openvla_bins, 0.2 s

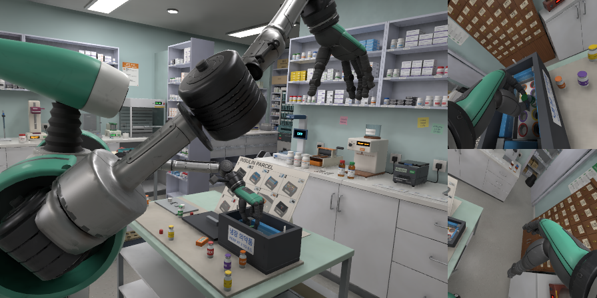R 239 -123 658, -5 99 15, 92 -1 38, 96, tips 15 -12 123, 21 106 124, 4 106 125, -13 107 122, -28 104 102. L 98 264 1048, 8 100 -1, -79 7 60, 6, tips 15 -31 124, 16 -59 125, 7 -45 63, -10 -42 56, -22 -42 51. Base. Camera 523, 4 -99 -15

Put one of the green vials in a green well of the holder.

128 128 128 128 128 128 255 128 128 128 128 128 128 128 128 128 128 128 128 128 128 128 127 133 130 128 128 128 0 128 128 128 128 128 128 128 128 128 128 128 128 128 128 128 128 128 128
